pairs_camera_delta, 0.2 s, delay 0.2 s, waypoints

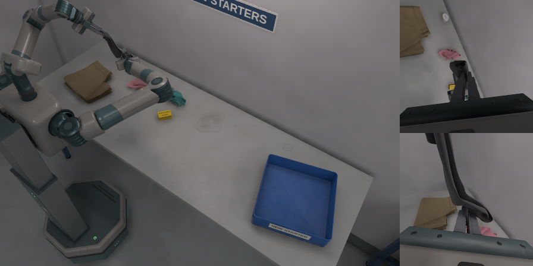R -466 -453 1935, -39 -38 84, 91 -32 28, 4. L -530 -552 1758, 50 19 84, 63 -75 -21, 8. Base. Camera 1565, 2 -63 -78

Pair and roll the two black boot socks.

R: position x=+2 y=-8 z=-9 rotation rx=+0.2 ry=-3.7 rz=-4.3 grip=-4 | L: position x=-31 y=+56 z=+6 rotation rx=-2.6 ry=-1.9 rz=+4.3 grip=-1 | base forward=+0 left=-1 turn_left=+0.0
